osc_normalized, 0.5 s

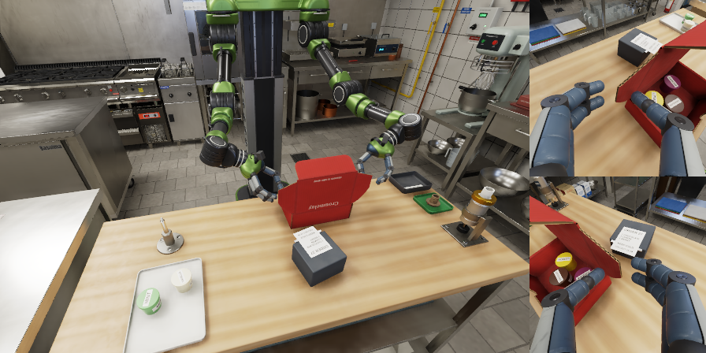R 815 -163 175, 61 55 -57, 67 -74 0, 35, tips 0 -27 145, 12 26 146, -12 26 146. L 817 180 175, 61 -55 -57, -67 -74 0, 36, tips 0 27 146, 12 -26 147, -12 -26 146. Base. Camera 1401 -328 672, -79 18 -58, 22 97 -1

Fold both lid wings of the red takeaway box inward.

[0.007, 0.082, 0.002, 0.001, 0.000, -0.006, 0.43, 0.000, 0.000, 0.000, 0.000, 0.000, 0.000, 0.000, 0.000, 0.000, 0.009, -0.084, 0.003, 0.000, 0.000, 0.000, 0.43, 0.000, 0.000, 0.000, 0.000, 0.000, 0.000, 0.000, 0.000, 0.000, 0.000, 0.000, 0.000]
